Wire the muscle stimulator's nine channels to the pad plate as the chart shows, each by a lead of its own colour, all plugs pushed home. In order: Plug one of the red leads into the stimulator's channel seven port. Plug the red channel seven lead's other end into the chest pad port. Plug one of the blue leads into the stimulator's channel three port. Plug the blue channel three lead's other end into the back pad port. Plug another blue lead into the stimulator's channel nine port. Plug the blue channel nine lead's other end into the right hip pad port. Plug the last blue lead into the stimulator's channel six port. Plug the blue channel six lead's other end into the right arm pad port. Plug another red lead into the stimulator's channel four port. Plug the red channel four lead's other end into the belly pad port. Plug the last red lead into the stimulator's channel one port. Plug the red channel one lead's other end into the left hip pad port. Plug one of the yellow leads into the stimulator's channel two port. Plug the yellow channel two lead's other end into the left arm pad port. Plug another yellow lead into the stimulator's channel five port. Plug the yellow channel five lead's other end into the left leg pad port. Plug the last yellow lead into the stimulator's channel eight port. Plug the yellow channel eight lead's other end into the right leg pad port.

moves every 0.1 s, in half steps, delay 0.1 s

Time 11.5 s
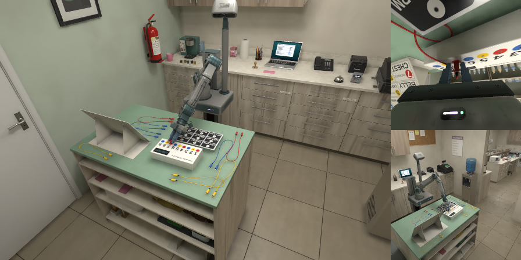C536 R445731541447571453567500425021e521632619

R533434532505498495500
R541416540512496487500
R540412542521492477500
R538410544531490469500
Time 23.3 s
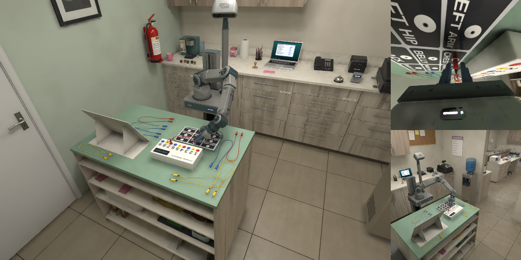C536 R486735550429570511486501401021e548650619

R538440496518474495500
R526452497525462492500
R521464500529454492500
R516464500531452492500
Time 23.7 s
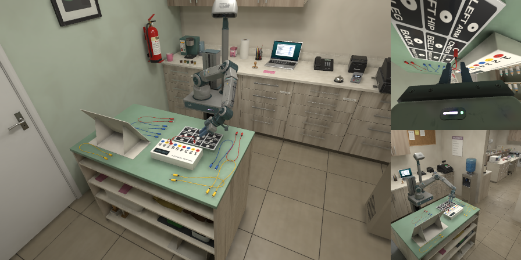C536 R493724549430572506507515401021e547641624

R517464499533452495500
R515462498530452496500
R517464499530452496500
R518466497530450496500
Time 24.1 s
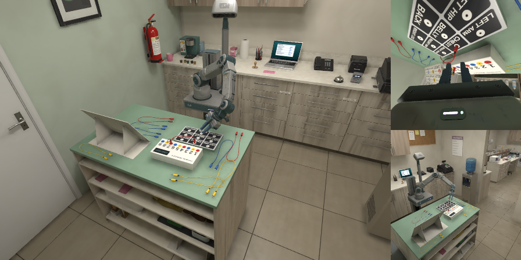C536 R497717548433574499539534414021e543632628

R517470492530450498500
R516476488527450499500
R517480484527450501500
R516486482526450503500
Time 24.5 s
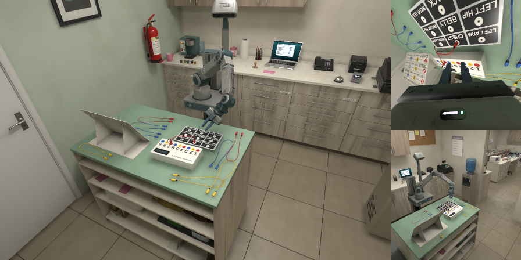C536 R500711547436576491565548441021e539626631

R514492479526450503500
R512498479526448505500
R512500479526448505500
R513506477525448507500
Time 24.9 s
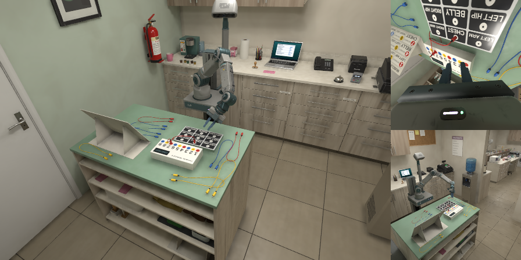C536 R503710542439577482579557477021e535624632

R510508472524450509500
R511514468524450511500
R512516466524450511500
R514518464524448511500
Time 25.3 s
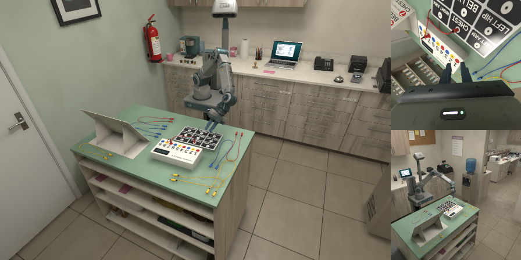C536 R505712537442577475576563516021e533625629

R512518464523448513500
R512518464521448514500
R512520466520448516500
R512518466520448516500
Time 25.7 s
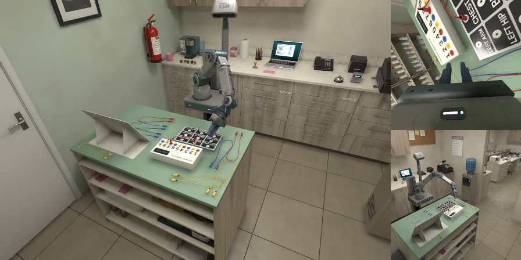C536 R508715529445577467558563551021e530628625

R511518468520450518500
R511516468519450520500
R510518472519450522500
R509516474517450521500
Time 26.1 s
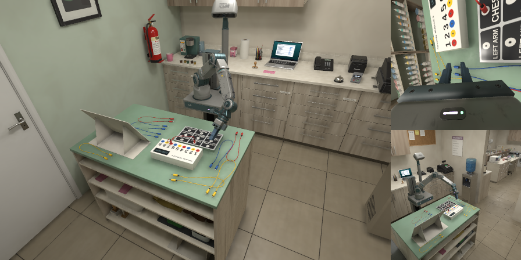C536 R510719523449575459528560576021e529631622

R509516474517450521500
R509518476516450523500
R510520472516450525500
R513524468516452525500
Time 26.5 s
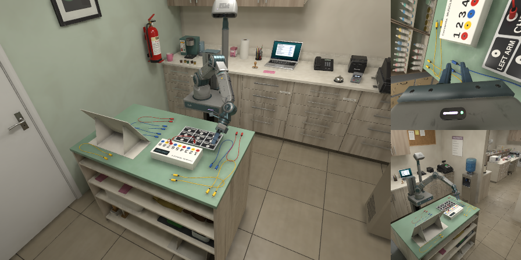C536 R512723517453573451490551586021e527633620

R514528464515452527500
R512534464515452529500
R514536464514452531500
R516534465514454531500
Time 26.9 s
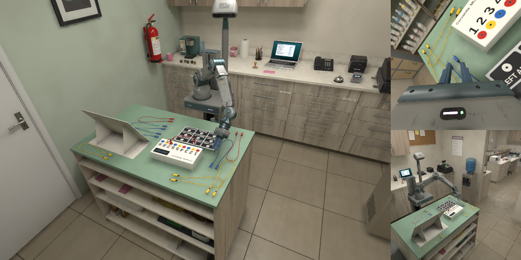C536 R514729510456570444453535581021e527639615

R516534467512454530500
R512534470512454532500
R511534474511456534500
R513532475509458534500
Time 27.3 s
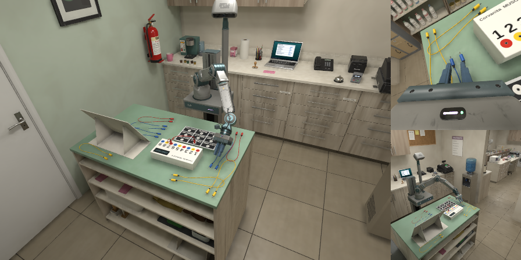C536 R517736504460567437424514564021e528646611

R509524482508468525500
R505512491
hold
R500500500500500500500
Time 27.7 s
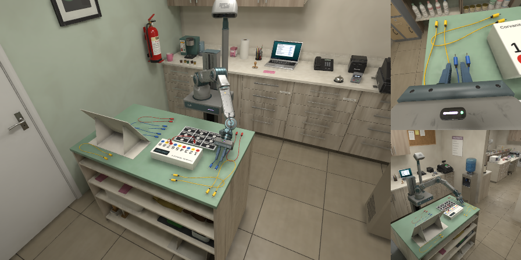C536 R519740501462564433413500549021e529650610

hold
hold
R492510485
R483522470500498500500
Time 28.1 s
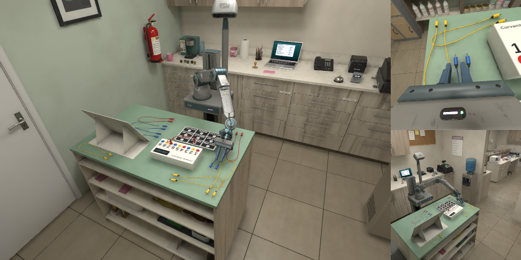C536 R519740501462564433413500549021e529650610

R481530465
R485528473
R494526486498500499500
R496528493
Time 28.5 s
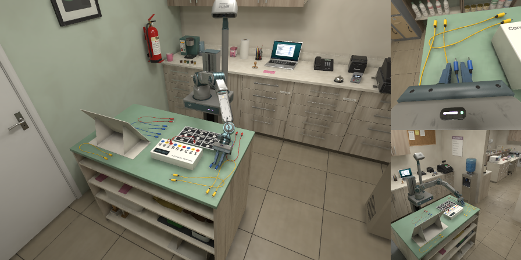C536 R515746495463565433413500549021e526658606

hold
R500508500
R500510500502500501478
hold
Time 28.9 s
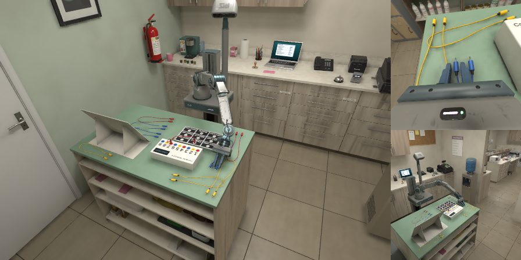C536 R515747494463564432413500549021e527660605

hold
hold
hold
hold
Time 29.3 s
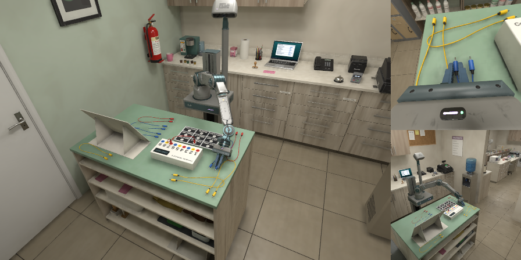C536 R515748494463564433413500549011e527660605

hold
R494468507
R490428514
R484386527501504498500
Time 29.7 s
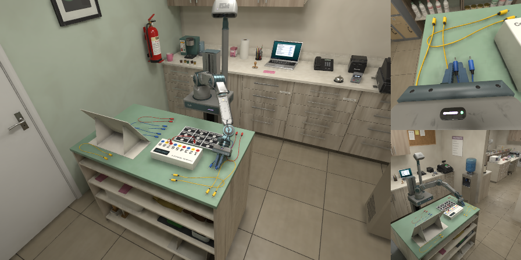C536 R515745495463564433413500548011e526654607

R482376541502510499500
R483372547502514499500
R485372552502516499500
R482370555502516499500
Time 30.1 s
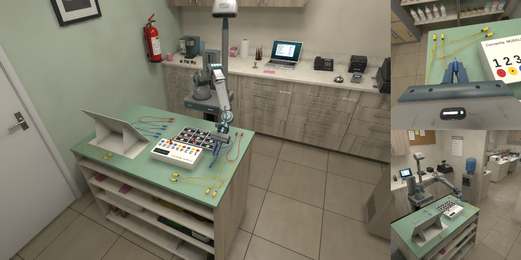C536 R512720502459565436416500554011e522635616

R481370553502514499500
R479370546504514499500
R475368539504514499500
R470366531503516497500
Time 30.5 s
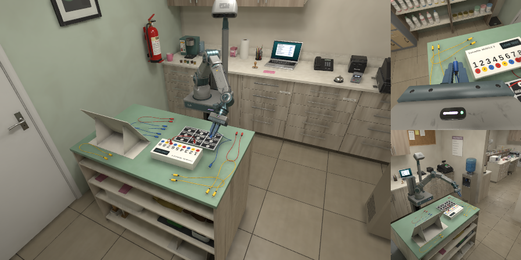C536 R508694512454566441421500562011e516620628

R466366526502516499500
R463368521502516499500
R460370518502516499500
R456368515501516498500
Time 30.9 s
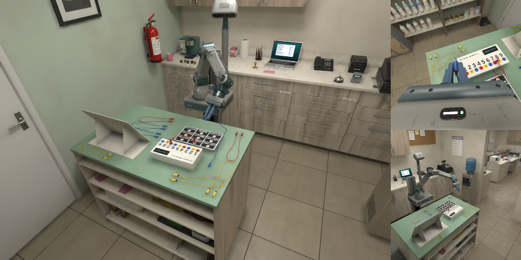C536 R501668517449568447428500570011e512614634

R454370516501514498500
R452372522501514498500
R452374532501512498500
R450380546500512500500
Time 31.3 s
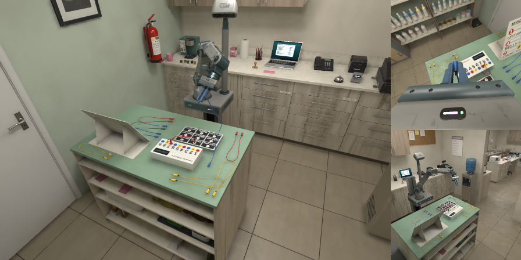C536 R492642521445569453436501577011e509613635

R450386559500512500500
R452398568500514500500
R453410572501514498500
R455424572501514498500
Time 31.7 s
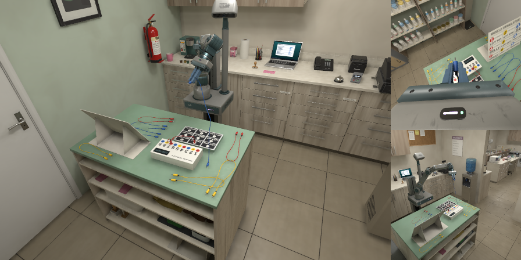C536 R483620533442569458442501582011e506609641

R456432575501516498500
R455442579503516497500
R456450581503516497500
R455456587503516497500
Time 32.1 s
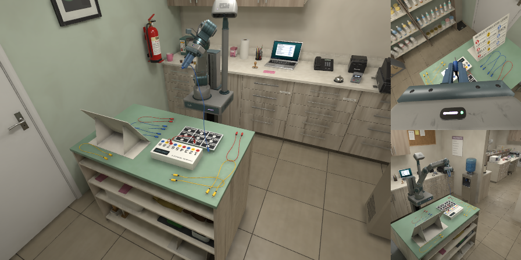C536 R474607549439571464451502587011e503604649

R456460589503516497500
R458462592503514497500
R458464592502514499500
R457466594501514498500
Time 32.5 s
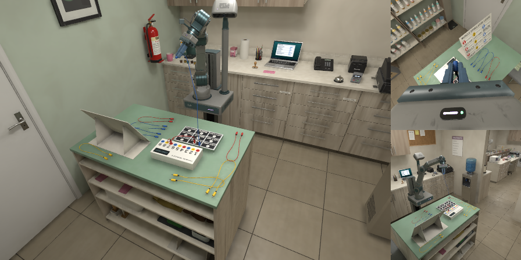C536 R466599566437573472460501592011e501599662

R459466594501512496500
R461468595501512496500
R459468592502512499500
R461468593502512499500
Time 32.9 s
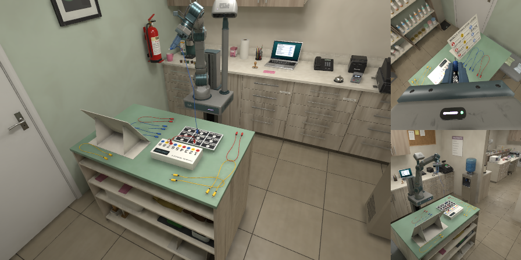C536 R458592586437574477468502595011e499595675

R461468595502512499500
R461468595501512496500
R461468595501512496500
R463468596503512497500
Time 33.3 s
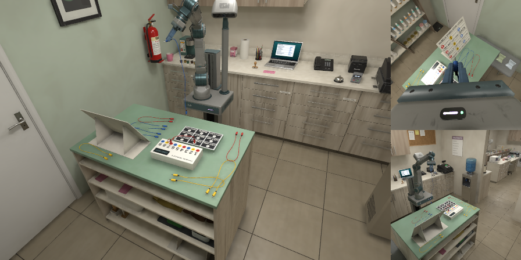C536 R451586605436575483476501597011e499594686

R464470592502512499500
R470474579502510499500
R475480559501508498500
R486490534
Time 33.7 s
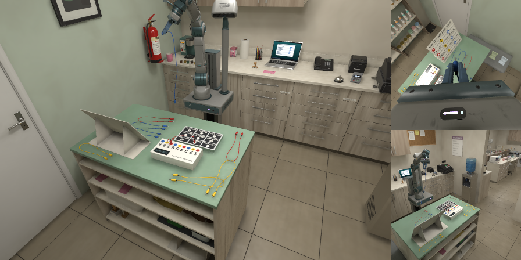C536 R444580622436576489483500599011e499594692

hold
hold
R501500498
hold
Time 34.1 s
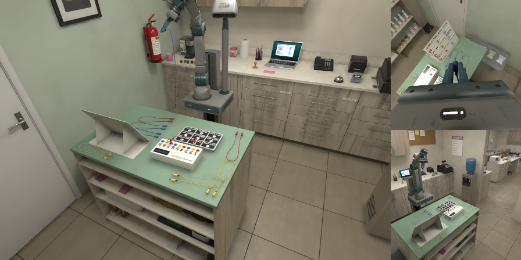C536 R443579625436577490484500599011e499594693

hold
hold
hold
hold
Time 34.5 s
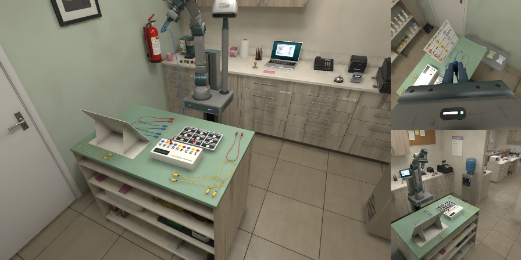C536 R443579625436577490484500599011e499594693

hold
hold
hold
hold
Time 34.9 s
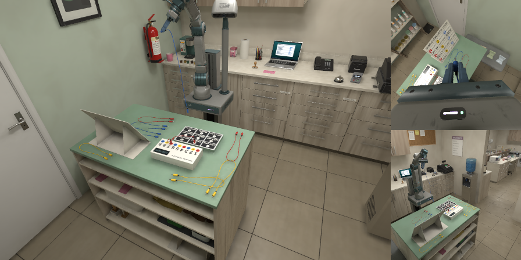C536 R443579625436577490484500599011e499594693

hold
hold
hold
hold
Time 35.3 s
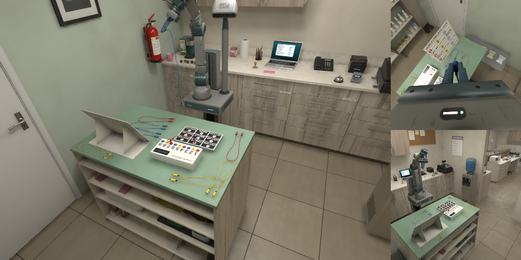C536 R443579625436577490484500599011e499594693

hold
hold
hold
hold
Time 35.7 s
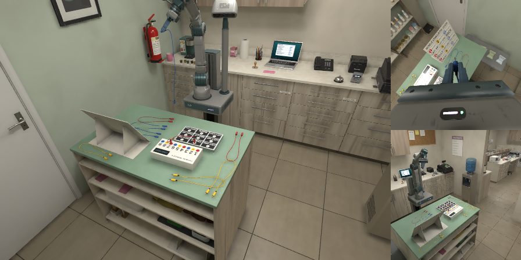C536 R443579625436577490484500599011e499594693

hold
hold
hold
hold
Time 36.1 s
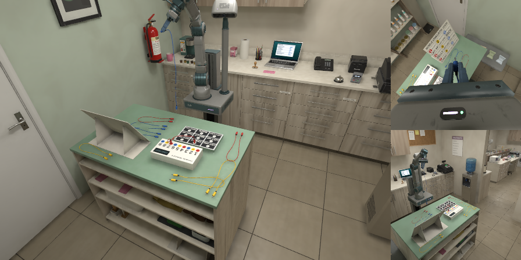C536 R443579625436577490484500599011e499594693

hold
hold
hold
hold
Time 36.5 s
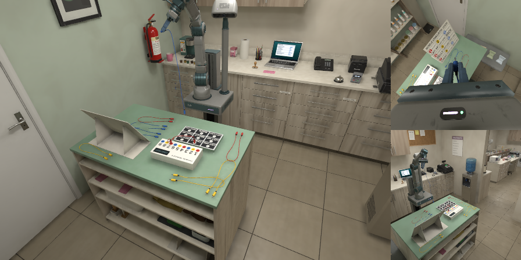C536 R443579625436577490484500599011e499594693

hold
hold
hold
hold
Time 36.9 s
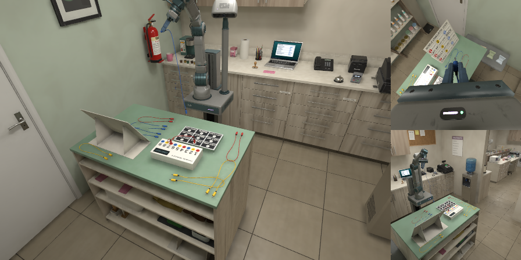C536 R443579625436577490484500599011e499594693

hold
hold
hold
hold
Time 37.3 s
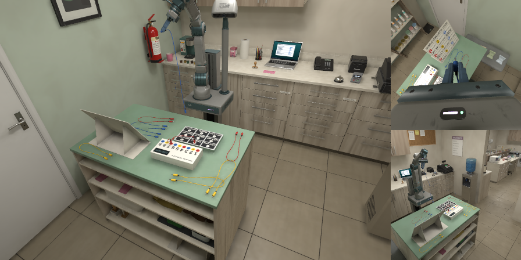C536 R443579625436577490484500599011e499594693

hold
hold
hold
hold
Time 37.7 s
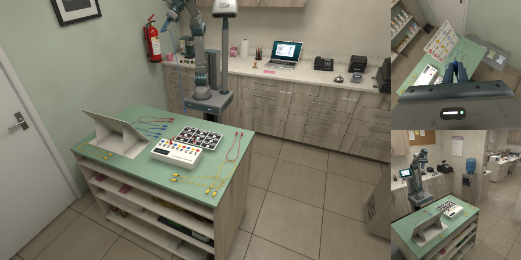C536 R443579625436577490484500599011e499594693

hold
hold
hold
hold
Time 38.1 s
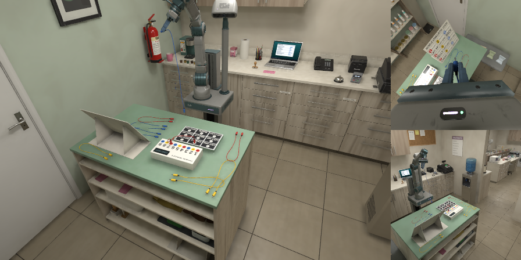C536 R443579625436577490484500599011e499594693

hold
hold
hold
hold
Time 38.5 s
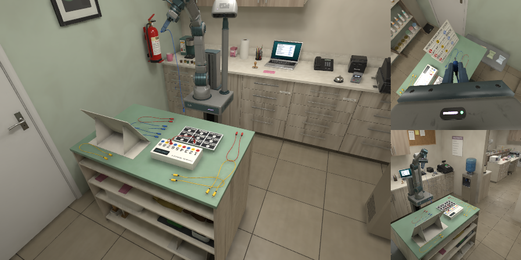C536 R443579625436577490484500599011e499594693

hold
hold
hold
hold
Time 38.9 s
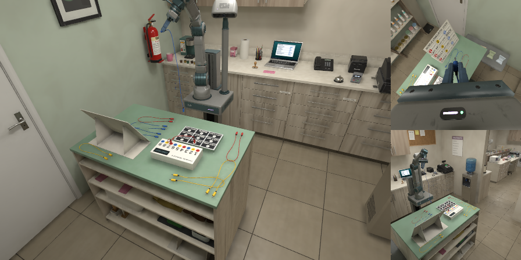C536 R443579625436577490484500599011e499594693

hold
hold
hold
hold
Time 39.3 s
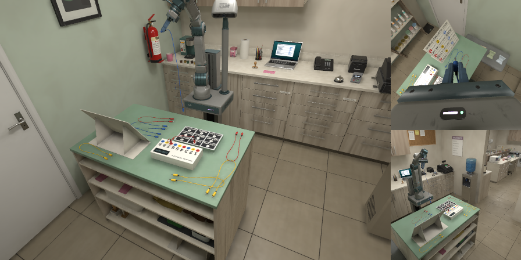C536 R443579625436577490484500599011e499594693

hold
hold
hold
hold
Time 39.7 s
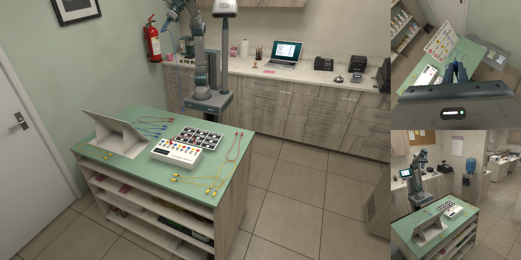C536 R443579625436577490484500599011e499594693

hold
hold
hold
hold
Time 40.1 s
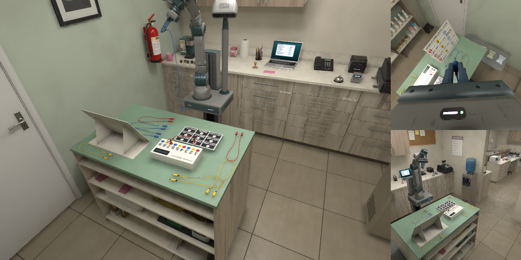C536 R443579625436577490484500599011e499594693

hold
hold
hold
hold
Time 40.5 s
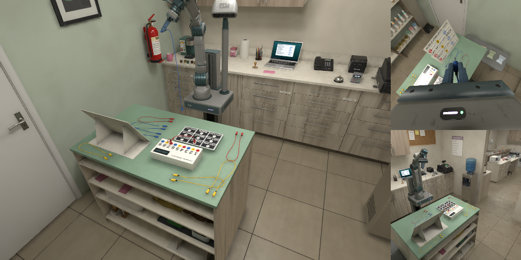C536 R443579625436577490484500599011e499594693

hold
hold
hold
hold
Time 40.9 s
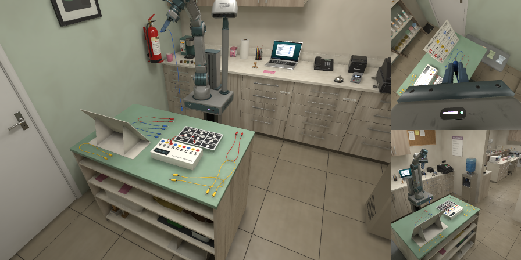C536 R443579625436577490484500599011e499594693

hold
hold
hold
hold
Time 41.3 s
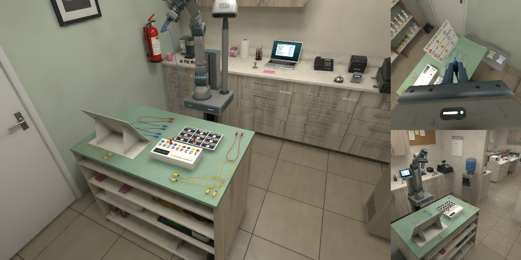C536 R443579625436577490484500599011e499594693

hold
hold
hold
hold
